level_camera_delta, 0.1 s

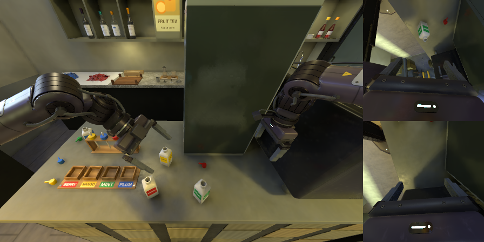R 340 384 320, 0 100 0, 2 0 100, 110. L -72 322 241, 68 73 -11, 38 -22 90, 110. Base. Camera 647, 0 63 78, 100 0 0

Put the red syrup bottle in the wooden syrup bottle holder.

R500500500500500500500 L508520491510517513500 B500500500
